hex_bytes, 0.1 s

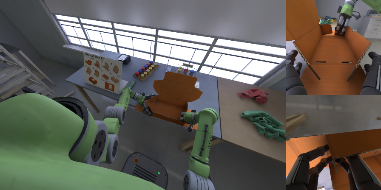R 303 681 306, -11 92 37, -92 -23 31, 0, tips 18 -16 144, 18 -2 142, -18 6 146, -18 -7 146. L 93 680 423, 90 28 -34, -35 0 -94, 126, tips 18 92 134, 18 -94 134, -18 -91 136, -18 91 136. Base. Camera 1492, 0 79 62, 100 0 0

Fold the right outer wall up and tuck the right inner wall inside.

80B7F981A800800800FFF8008008008008008008008008008008008007DD8067968087C38020008007EF80C8008188098008008008008047F3800800800
